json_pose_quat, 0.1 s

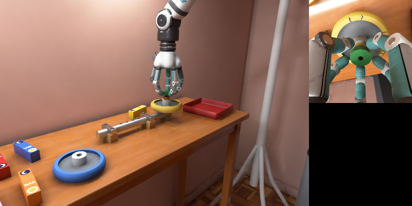R 700 0 118, -1 0 -100, -97 -23 1, 42, tips 0 -29 146, 28 -9 147, 18 24 146, -17 23 147, -28 -9 146. Camera 226 644 311, 61 -74 -29, -77 -64 1
{"arm": {"position": [0.700, 0.000, 0.118], "rotation": [0.002, 0.784, -0.620, -0.002], "gripper": 0.042, "thumb": [0.000, -0.029, 0.146], "index": [0.028, -0.009, 0.147], "middle": [0.018, 0.024, 0.146], "ring": [-0.017, 0.023, 0.147], "little": [-0.028, -0.009, 0.146]}}

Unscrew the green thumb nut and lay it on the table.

{"arm": {"rotation": [0.002, 0.785, -0.620, -0.002], "gripper": 0.033, "thumb": [0.000, -0.024, 0.146], "index": [0.024, -0.008, 0.147], "middle": [0.015, 0.021, 0.146], "ring": [-0.014, 0.020, 0.147], "little": [-0.024, -0.008, 0.146]}}
